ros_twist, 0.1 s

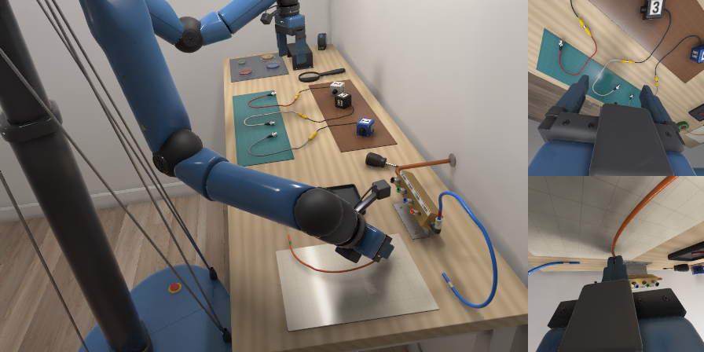R 383 -581 35, 67 5 -74, -12 99 -4, 2. L 628 102 197, 0 0 -100, 0 -100 0, 94. Base. Camera -64 -1044 623, 36 76 -54, 86 -49 -11

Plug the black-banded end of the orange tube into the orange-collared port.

right_twist: {linear: {x: 0.026, y: 0.035, z: 0.091}, angular: {x: -0.46, y: 0.46, z: -0.23}}
right_gripper: {position: 0.000}
left_twist: {linear: {x: 0.000, y: 0.000, z: 0.000}, angular: {x: 0.00, y: 0.00, z: 0.00}}
left_gripper: {position: 0.094}
cmd_vel: {linear: {x: 0.000, y: 0.000}, angular: {z: 0.00}}
